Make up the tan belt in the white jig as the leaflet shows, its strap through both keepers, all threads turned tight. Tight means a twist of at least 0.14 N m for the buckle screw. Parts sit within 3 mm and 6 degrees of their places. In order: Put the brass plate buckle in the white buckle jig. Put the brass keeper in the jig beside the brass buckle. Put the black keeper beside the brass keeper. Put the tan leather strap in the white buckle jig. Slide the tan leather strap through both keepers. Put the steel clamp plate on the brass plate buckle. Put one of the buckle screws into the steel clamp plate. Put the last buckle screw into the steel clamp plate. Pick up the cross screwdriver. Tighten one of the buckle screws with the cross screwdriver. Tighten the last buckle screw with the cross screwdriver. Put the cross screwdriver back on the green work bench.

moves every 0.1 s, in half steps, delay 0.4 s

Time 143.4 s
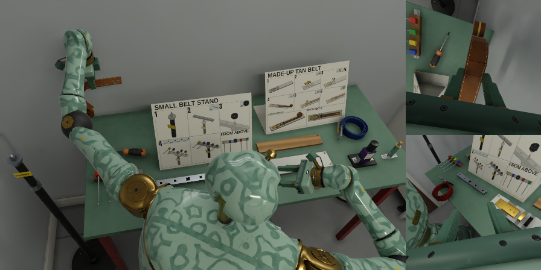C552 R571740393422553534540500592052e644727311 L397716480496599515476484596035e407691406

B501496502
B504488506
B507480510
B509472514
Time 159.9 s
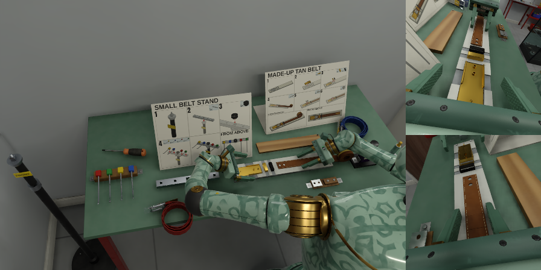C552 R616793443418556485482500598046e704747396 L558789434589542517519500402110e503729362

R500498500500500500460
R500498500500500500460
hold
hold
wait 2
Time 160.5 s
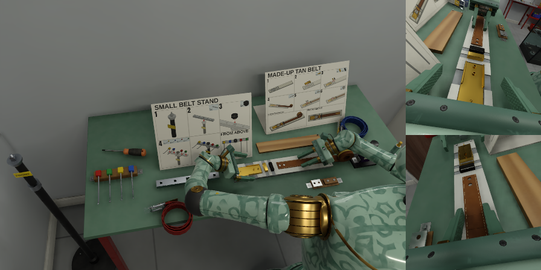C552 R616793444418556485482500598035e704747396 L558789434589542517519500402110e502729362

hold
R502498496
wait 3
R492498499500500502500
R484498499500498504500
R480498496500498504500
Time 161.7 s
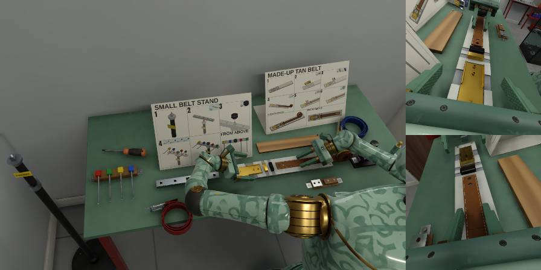C552 R614792443418554484481500598035e703747396 L558789434589542517519500402110e503729362

R492500497
R482500496
R476500496
R474498496
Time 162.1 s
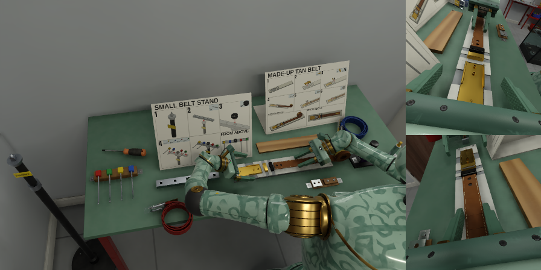C552 R612792443417553484481500598035e701747396 L558789434589542517519500402110e503729362

R476498494
R480498496
R488500497
hold
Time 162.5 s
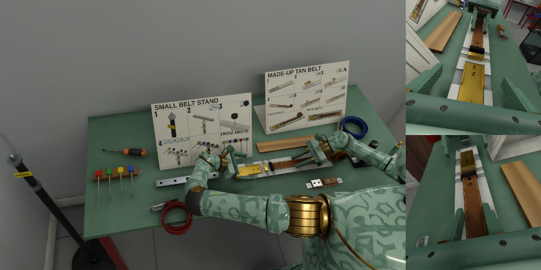C552 R608792442417553484480500598035e698747396 L558789434589542517519500402110e503729362

hold
hold
R492498497
R482498496
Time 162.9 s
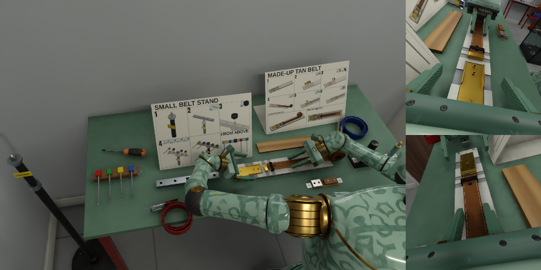C552 R605792442417553484480500598035e695747397 L558789434589542517519500402110e503729362

R476498494
R474498494
R474498494
R474498494
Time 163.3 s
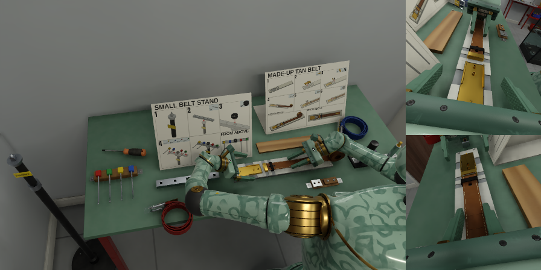C552 R603792441417553484481500598035e694747397 L558789434589542517519500402110e503729362

R474498494
R474498494
R474498494
R474498494
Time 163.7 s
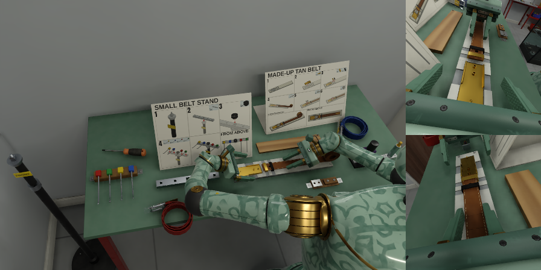C552 R597792440417553483480500598035e690747397 L558789434589542517519500402110e503729362

R474498494
R474498496
R476498496
R480498494
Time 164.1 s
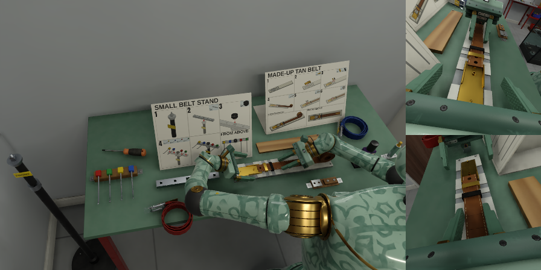C552 R592792439417553483480500598035e687747397 L558789434589542517519500402110e503729362

R488498497
hold
hold
hold
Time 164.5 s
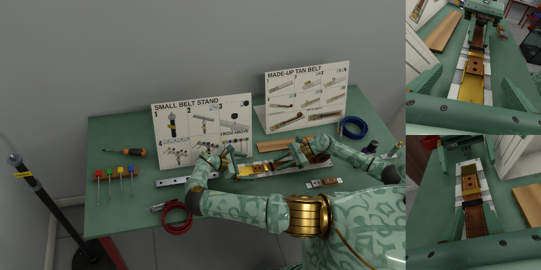C552 R587792438417553484481500598035e682746397 L558789434589542517519500402110e503729362

hold
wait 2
R502500500
R502502500
hold
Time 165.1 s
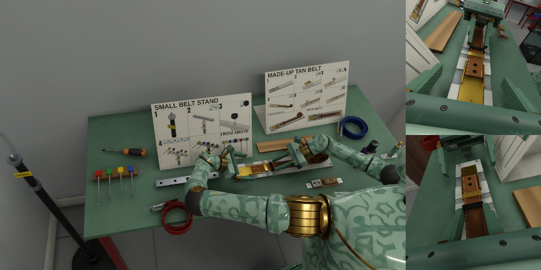C552 R586792438417553484481500598035e681746397 L558789434589542517519500402110e502729362

hold
R498500498
R500500498
hold
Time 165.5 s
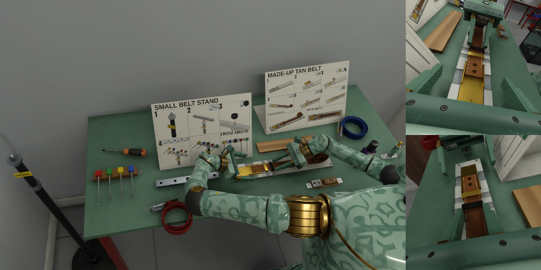C552 R586792438417553484481500598035e681746397 L558789434589542517519500402110e503729362

R502500498
R502500500500500498500
hold
R498500500500500498500
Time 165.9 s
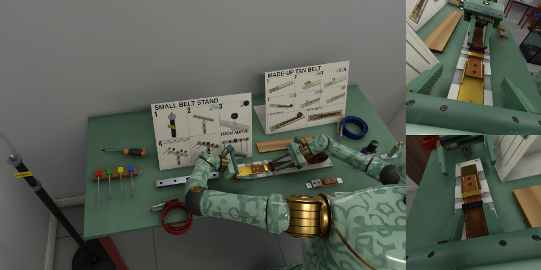C552 R586792438417553484481500598035e680746397 L558789434589542517519500402110e503729362

R498500500500500498500
R500500498500500498500
R500500498502500498500
R500500500502500498500
